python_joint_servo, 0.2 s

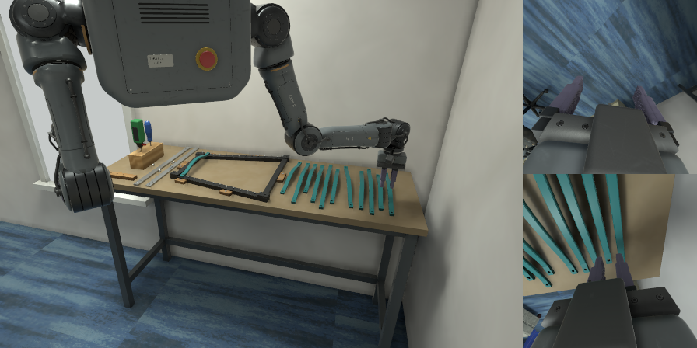R joints -1 17 94 76 -8 -92 -47, 17 -737 89, 0 -1 -100, -62 -79 1, 23. L joints -29 -5 9 128 4 -99 -14, 258 293 132, 0 0 -100, 0 -100 0, 94. Torso joints 584. Base. Camera -819 115 641, 84 -34 -42, -38 -93 0
right.servo_j([-0.015, 0.291, 1.645, 1.327, -0.147, -1.613, -0.829])
right.gripper.move(0.023)
left.servo_j([-0.502, -0.080, 0.164, 2.236, 0.062, -1.730, -0.243])
left.gripper.move(0.094)
torso.move(0.584)
base.move(0.000, 0.000, 0.000)

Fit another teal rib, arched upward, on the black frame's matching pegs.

right.servo_j([-0.012, 0.281, 1.643, 1.335, -0.147, -1.614, -0.827])
left.servo_j([-0.494, -0.080, 0.173, 2.235, 0.062, -1.733, -0.251])
base.move(-0.016, -0.021, 0.001)
